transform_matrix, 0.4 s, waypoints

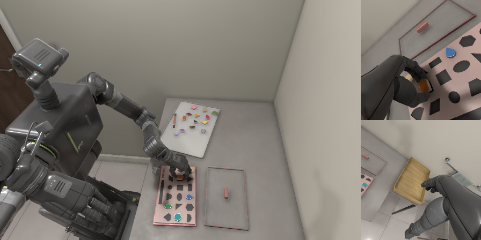R 313 -340 498, 0 0 -100, 100 0 0, 96, tips 15 -12 123, 21 106 124, 4 106 125, -13 107 122, -28 104 102. L 430 62 42, 0 0 -100, -99 -15 0, 26, tips 14 -24 125, 24 -65 125, 6 -66 126, -11 -42 56, -22 -42 51. Base. Camera 590 -538 1019, -17 70 -70, 98 19 -4
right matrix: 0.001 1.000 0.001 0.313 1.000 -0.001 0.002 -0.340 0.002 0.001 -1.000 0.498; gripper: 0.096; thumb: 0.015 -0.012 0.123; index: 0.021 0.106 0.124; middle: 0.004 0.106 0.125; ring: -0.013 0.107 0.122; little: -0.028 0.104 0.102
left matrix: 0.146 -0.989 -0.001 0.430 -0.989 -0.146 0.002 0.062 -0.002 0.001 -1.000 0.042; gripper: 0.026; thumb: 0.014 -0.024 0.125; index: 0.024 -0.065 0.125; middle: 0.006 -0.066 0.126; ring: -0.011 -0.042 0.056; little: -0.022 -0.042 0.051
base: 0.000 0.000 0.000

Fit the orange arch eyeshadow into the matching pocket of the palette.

right matrix: 0.001 1.000 0.000 0.313 1.000 -0.001 0.002 -0.340 0.002 0.000 -1.000 0.498
left matrix: 0.149 -0.989 0.004 0.430 -0.989 -0.149 0.000 0.063 0.000 -0.004 -1.000 0.038; gripper: 0.011; thumb: 0.015 -0.035 0.123; index: 0.023 -0.060 0.125; middle: 0.006 -0.061 0.123; ring: -0.011 -0.043 0.055; little: -0.021 -0.041 0.052
